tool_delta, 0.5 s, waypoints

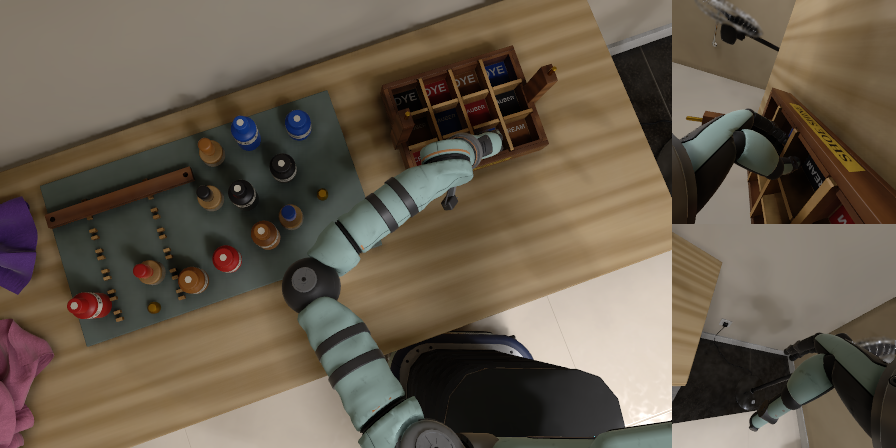R 763 926 93, 0 100 0, 31 0 95, 81, tips 13 -10 103, 18 89 104, 3 90 105. L 260 1134 292, -7 93 35, -96 3 -28, 12, tips 13 -27 104, 17 -52 105, 3 -52 105. Base. Camera 1978, 0 99 12, 100 0 0

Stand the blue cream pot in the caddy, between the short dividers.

R500500500 L466502419499502492499t500502500i500498500m500498500 B500500500
